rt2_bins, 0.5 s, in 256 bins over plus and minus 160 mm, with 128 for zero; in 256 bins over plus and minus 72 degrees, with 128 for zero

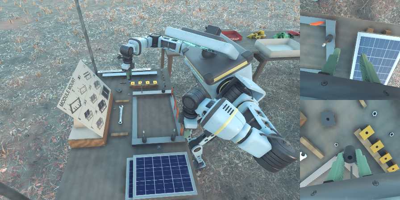R 550 -297 942, 0 0 -100, -59 -81 0, 25. L 363 331 1023, 1 0 -100, 26 97 0, 42. Base. Camera 625 728 1643, -16 -71 -69, -97 23 0

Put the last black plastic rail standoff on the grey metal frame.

0 76 185 157 127 129 124 253 128 128 128 128 128 128 157 128 128 128
